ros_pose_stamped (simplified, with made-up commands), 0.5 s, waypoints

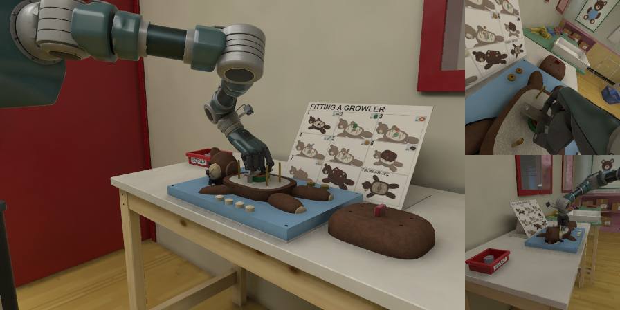R 494 -360 47, 15 -7 -99, -26 -96 3, 9, tips 18 30 106, 18 63 108, 6 45 62, -10 43 56, -22 42 51. Base. Camera -390 -808 308, 84 51 -20, 51 -86 -2
pose: {position: {x: 0.4937, y: -0.3597, z: 0.0473}, orientation: {x: 0.988, y: -0.130, z: 0.079, w: 0.027}}
gripper: {position: 0.0091}
thumb: {thumb_x: 0.0177, thumb_y: 0.0300, thumb_z: 0.1064}
index: {index_x: 0.0182, index_y: 0.0630, index_z: 0.1078}
middle: {middle_x: 0.0064, middle_y: 0.0453, middle_z: 0.0625}
ring: {ring_x: -0.0099, ring_y: 0.0434, ring_z: 0.0557}
little: {little_x: -0.0217, little_y: 0.0416, little_z: 0.0508}
base: {forward: 0.0000, left: 0.0000, turn_left: 0.000}

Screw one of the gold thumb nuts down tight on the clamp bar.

pose: {position: {x: 0.4942, y: -0.3597, z: 0.0531}, orientation: {x: 0.991, y: -0.130, z: 0.036, w: 0.015}}
gripper: {position: 0.0194}
thumb: {thumb_x: 0.0166, thumb_y: 0.0223, thumb_z: 0.1063}
index: {index_x: 0.0171, index_y: 0.0709, index_z: 0.1077}
middle: {middle_x: 0.0064, middle_y: 0.0433, middle_z: 0.0685}
ring: {ring_x: -0.0099, ring_y: 0.0414, ring_z: 0.0597}
little: {little_x: -0.0217, little_y: 0.0406, little_z: 0.0548}
base: {forward: 0.0002, left: 0.0001, turn_left: 0.000}
